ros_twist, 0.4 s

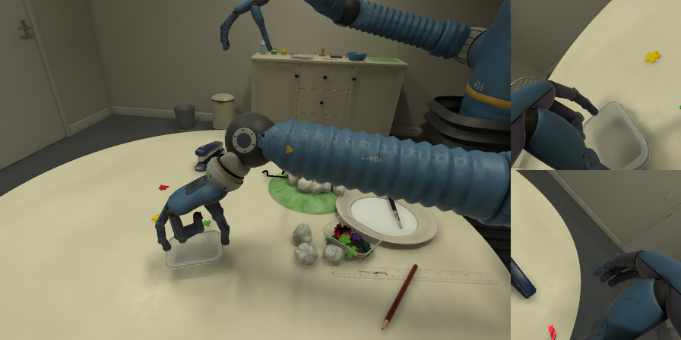R 873 127 339, 0 0 -100, 100 0 0, 116, tips 15 -27 139, 23 111 142, 6 111 142, -11 112 137. L 865 685 46, 2 1 -100, -94 -34 -2, 64, tips 15 13 142, 15 -95 143, 7 -36 68, -9 -35 60. Camera 692 1078 433, 13 -87 -48, -99 -16 2

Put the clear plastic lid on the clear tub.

right_twist: {linear: {x: 0.000, y: 0.000, z: 0.000}, angular: {x: 0.00, y: 0.00, z: 0.00}}
right_gripper: {position: 0.116}
right_thumb: {thumb_x: 0.000, thumb_y: 0.000, thumb_z: 0.000}
right_index: {index_x: 0.000, index_y: 0.000, index_z: 0.000}
right_middle: {middle_x: 0.000, middle_y: 0.000, middle_z: 0.000}
right_ring: {ring_x: 0.000, ring_y: 0.000, ring_z: 0.000}
left_twist: {linear: {x: 0.002, y: 0.000, z: 0.011}, angular: {x: 0.00, y: 0.00, z: 0.00}}
left_gripper: {position: 0.048}
left_thumb: {thumb_x: 0.000, thumb_y: -0.005, thumb_z: 0.000}
left_index: {index_x: 0.000, index_y: 0.003, index_z: 0.000}
left_middle: {middle_x: 0.000, middle_y: 0.000, middle_z: 0.000}
left_ring: {ring_x: 0.000, ring_y: 0.000, ring_z: 0.000}
